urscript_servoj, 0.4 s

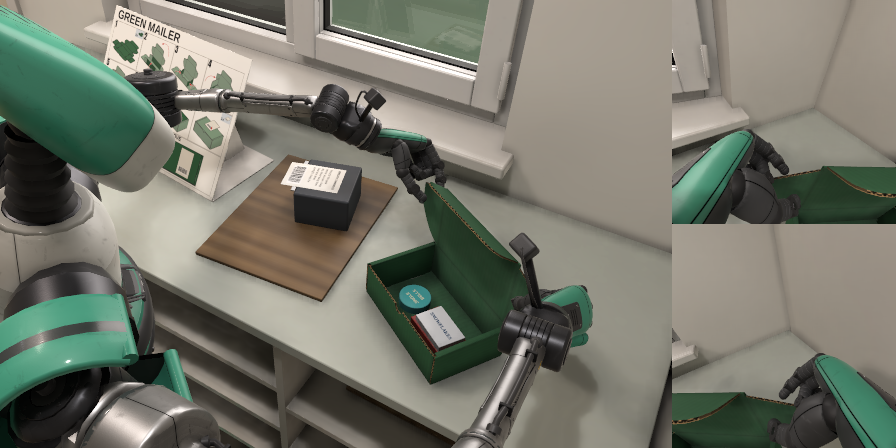R joints 119 57 -121 96 94 -18 66, 644 -165 948, 13 71 -69, 98 -18 0, 14, tips 15 26 124, 15 67 125, 6 43 74, -10 40 66, -22 39 60. L joints 74 53 -63 101 60 -44 79, 636 112 947, 16 -70 -70, -97 -23 1, 14, tips 15 -26 124, 16 -68 126, 6 -43 74, -10 -40 66, -21 -39 59. Torso joints 200. Base. Camera 136 -596 1618, 31 68 -66, 91 -41 1
servoj([2.0819, 0.9905, -2.1154, 1.6730, 1.6393, -0.3090, 1.1480]) # right
rq_move(217) # right
set_thumb([0.015, 0.026, 0.124]) # right
set_index([0.015, 0.067, 0.125]) # right
set_middle([0.006, 0.043, 0.074]) # right
set_ring([-0.010, 0.040, 0.066]) # right
set_little([-0.022, 0.039, 0.060]) # right
servoj([1.2887, 0.9192, -1.1056, 1.7598, 1.0440, -0.7627, 1.3733]) # left
rq_move(217) # left
set_thumb([0.015, -0.026, 0.124]) # left
set_index([0.016, -0.068, 0.126]) # left
set_middle([0.006, -0.043, 0.074]) # left
set_ring([-0.010, -0.040, 0.066]) # left
set_little([-0.021, -0.039, 0.059]) # left
set_torso([0.200])
set_base([0.000, 0.000, 0.0000])

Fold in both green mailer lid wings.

rq_move(239) # right
set_thumb([0.015, 0.031, 0.124]) # right
set_index([0.016, 0.059, 0.126]) # right
set_little([-0.021, 0.039, 0.060]) # right
rq_move(242) # left
set_thumb([0.015, -0.032, 0.124]) # left
set_index([0.016, -0.059, 0.126]) # left
set_middle([0.006, -0.043, 0.075]) # left
set_ring([-0.010, -0.040, 0.067]) # left
set_base([0.000, 0.000, 0.0003])
